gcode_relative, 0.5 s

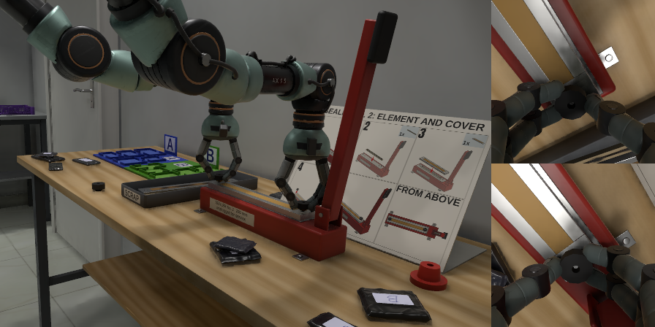R 616 -141 88, 0 0 -100, 82 -57 0, 16, tips 0 -16 145, 12 16 146, -12 17 146. L 617 134 89, 0 0 -100, -82 57 0, 16, tips 0 17 144, 12 -16 146, -12 -15 146. Base. Camera -8 -686 324, 64 74 -19, 76 -65 4

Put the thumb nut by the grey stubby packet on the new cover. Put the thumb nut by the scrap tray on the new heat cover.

T1 G91 G1 X1.6 Y0.8 Z-0.3 A-0.1 B0.1 C-59.8 S1.1
T2 G91 G1 X0.9 Y0.5 Z-0.3 A0.0 B-0.3 C-59.9 S1.1
